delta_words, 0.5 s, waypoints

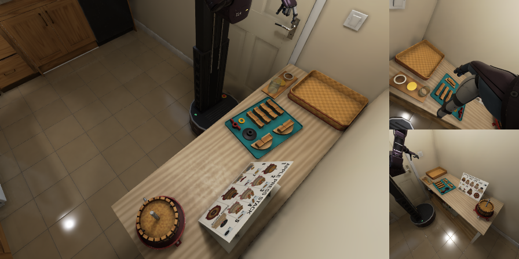R 454 588 1049, 0 100 0, 62 0 -78, 81, tips 13 -11 103, 20 89 104, 5 90 105, -9 33 58, -18 33 52. Base. Camera 1066, -2 85 53, 100 2 0

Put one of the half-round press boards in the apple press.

R right 3 down 1 near 2 tipaway 0t500500500i500500500m500500500r500500498l501500498 B542517531
